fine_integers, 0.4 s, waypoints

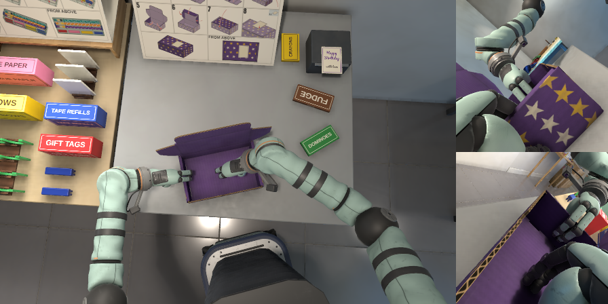R 460 -20 794, 0 0 -100, 14 99 0, 26, tips 13 20 104, 18 59 105, 4 59 105. L 478 116 805, -1 -45 -89, 3 89 -45, 6, tips 13 -30 104, 18 -49 103, 4 -49 103. Base. Camera 350 17 1745, 18 -4 -98, -24 -97 0
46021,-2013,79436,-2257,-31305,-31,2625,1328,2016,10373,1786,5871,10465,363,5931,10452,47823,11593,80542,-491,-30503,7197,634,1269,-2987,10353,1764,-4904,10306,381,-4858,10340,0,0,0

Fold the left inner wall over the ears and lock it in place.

45879,-2100,78716,-2243,-31303,-51,2513,1297,2158,10367,1787,5893,10470,364,6004,10454,47789,11555,79526,-574,-30211,8090,0,1475,-5102,9470,1709,-4165,10108,381,-4509,10141,1,12,1
